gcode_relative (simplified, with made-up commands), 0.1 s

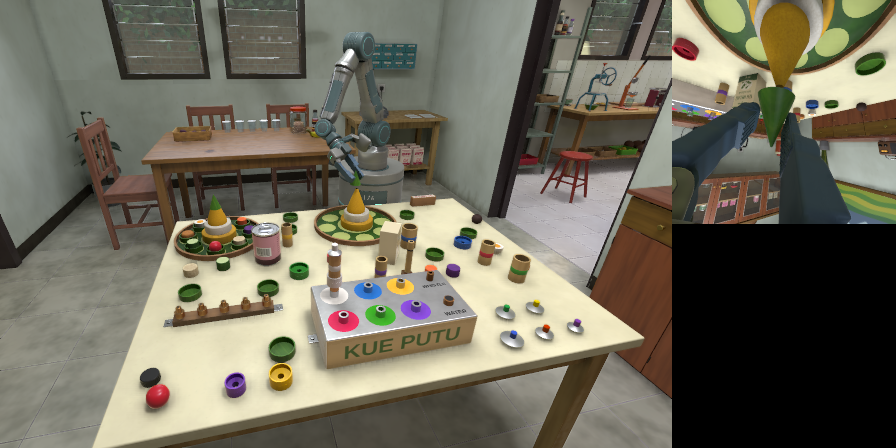R 429 -85 227, 52 58 -63, -65 74 15, 31. Base. Camera 1794 -158 694, -89 -1 -45, -2 100 1

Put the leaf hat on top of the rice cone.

G91 G1 X0.7 Y1.1 Z-6.0 A0.0 B0.0 C0.0 S30.3
